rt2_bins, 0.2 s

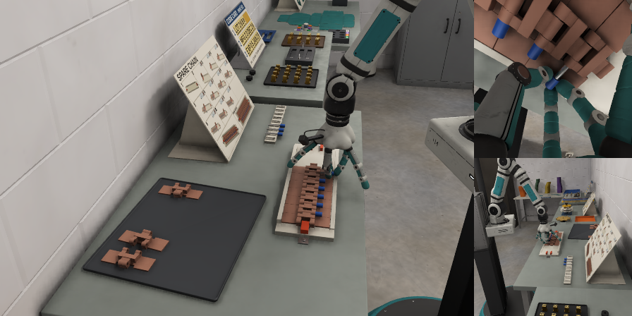R 396 -142 32, 2 -1 -100, -59 -81 -1, 12, tips 0 -14 147, 105 -34 135, 6 11 147, -12 11 148, -105 -34 136. Base. Camera 764 912 703, -9 -86 -50, -99 11 -2

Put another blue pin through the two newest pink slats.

0 128 128 128 128 128 128 233 128 127 128 128 128 128 129 130 128 127 129 128 128 128 128 128 128 128
